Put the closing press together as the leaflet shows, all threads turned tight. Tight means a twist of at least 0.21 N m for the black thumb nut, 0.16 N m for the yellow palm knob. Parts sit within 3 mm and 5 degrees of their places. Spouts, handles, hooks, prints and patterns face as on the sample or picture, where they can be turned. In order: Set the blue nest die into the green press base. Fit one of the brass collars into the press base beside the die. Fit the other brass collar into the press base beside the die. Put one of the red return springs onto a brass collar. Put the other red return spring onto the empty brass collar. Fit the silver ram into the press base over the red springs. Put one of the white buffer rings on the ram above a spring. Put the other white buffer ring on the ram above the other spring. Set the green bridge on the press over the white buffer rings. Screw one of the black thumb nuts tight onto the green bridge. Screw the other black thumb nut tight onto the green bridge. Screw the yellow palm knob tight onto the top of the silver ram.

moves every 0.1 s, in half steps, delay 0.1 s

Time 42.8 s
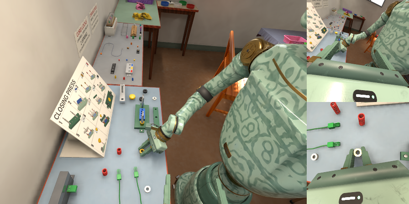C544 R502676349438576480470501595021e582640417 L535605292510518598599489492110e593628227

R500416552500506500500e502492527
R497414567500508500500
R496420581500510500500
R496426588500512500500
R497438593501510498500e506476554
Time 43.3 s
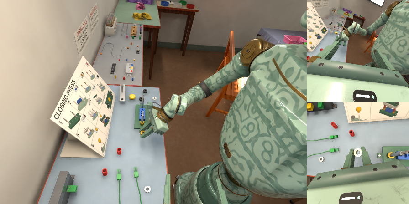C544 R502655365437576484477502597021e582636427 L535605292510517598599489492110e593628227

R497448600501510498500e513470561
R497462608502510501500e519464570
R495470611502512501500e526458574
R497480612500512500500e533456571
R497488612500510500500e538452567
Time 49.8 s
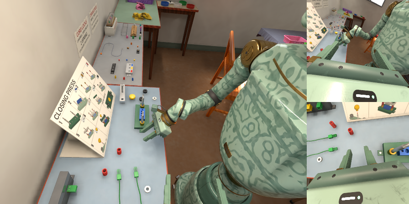C544 R500662357433572484477501597037e589643412 L535605292510518598599489492110e593628228

R398512458498492503500e414480468
R402516470499492502500e421474475
R414518478499492502500e435474479
R440518485
R470518495
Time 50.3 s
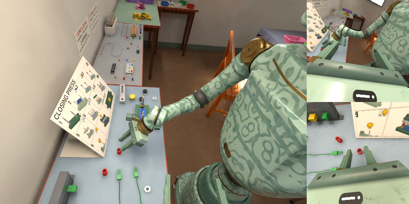C544 R477666348433571479471500596037e571638404 L535605292510518598599489492110e593628228

R488514500
R497506501499500502500
R501502503
hold
hold
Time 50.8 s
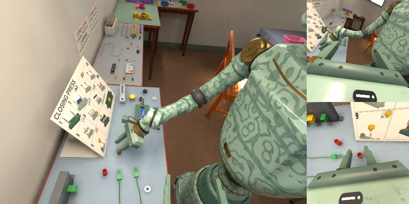C544 R476668348432571479471501596037e570637404 L535605292510518598599489492110e593628228

hold
R502510501
R502524501498498499500
R504538500
R502544501
R502536501
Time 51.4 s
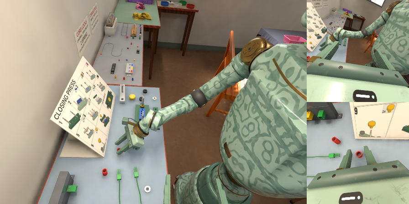C544 R476674348433571477470502595037e571637405 L535605292510518598599489492110e593628228

R500520500
hold
R500502500
hold
R502500501500500500477
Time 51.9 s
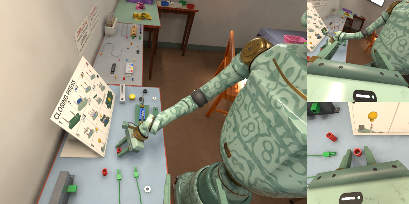C544 R476678348433571477470502595037e571637405 L535605292510518598599489492110e593628228

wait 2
R500498500
hold
R500498500499500502493
R500500500499500502504
hold
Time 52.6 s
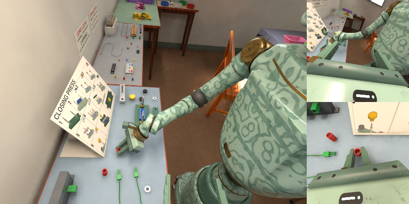C544 R476678348433570477470502595019e571638405 L535605292510518598599489492110e593628228

hold
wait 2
R502486501
R502472504
R499450521500502500500
R498436544500504500500e502498523
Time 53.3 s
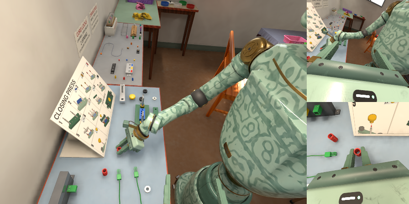C544 R477674348433570477470502595019e571637407 L535605292510518598599489492110e593628228

R498436570500508500500
R502446589500510500500
R511456597500510500500
R520462601501510498500
R528466601501510498500e537492564
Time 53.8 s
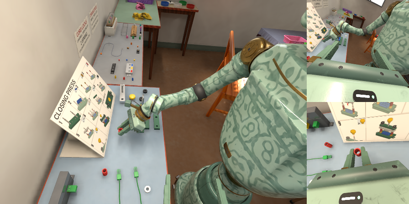C544 R477660369431570482477502597019e575636421 L535605292510517598599489492110e593628228

R536468599500510500500
R541470598500510500500
R543472599500512500500
R544474598500512500500e554474568
R544474598501510498500e555470566
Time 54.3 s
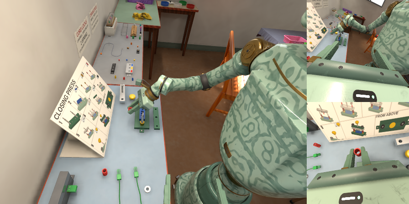C544 R487652395430570489486502599019e588631439 L535605292510517598599489492110e593628228

R545474596501510498500e556464565
R543478592500510500500e555458562
R536484580500508500500e550460551
R528492563500506500500
R516502539
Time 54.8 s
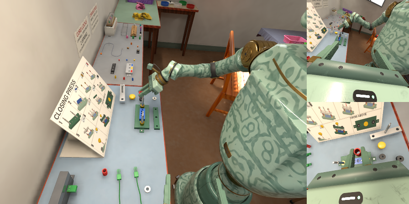C544 R497647418429571494494502600019e601621454 L535605292510517598599489492110e593628227

R508510517
hold
hold
hold
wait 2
R502504497
